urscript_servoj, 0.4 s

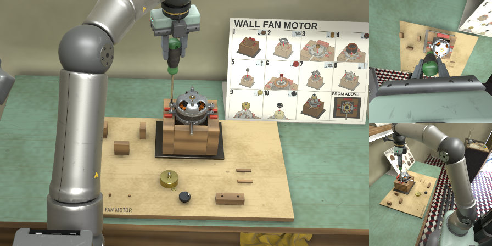R joints 0 25 -29 74 14 81 -44, 565 -184 322, 6 0 -100, 26 -96 1, 32. Torso joints 466. Base. Camera -701 -164 1191, 76 -3 -65, -1 -100 4
servoj([0.0069, 0.4395, -0.5080, 1.2899, 0.2402, 1.4179, -0.7675])
rq_move(180)
set_torso([0.466])
set_base([0.000, 0.000, 0.0000])

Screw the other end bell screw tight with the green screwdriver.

servoj([-0.1214, 0.4771, -0.7138, 1.3033, 0.3394, 1.4249, 0.0804])
rq_move(203)
set_torso([0.467])
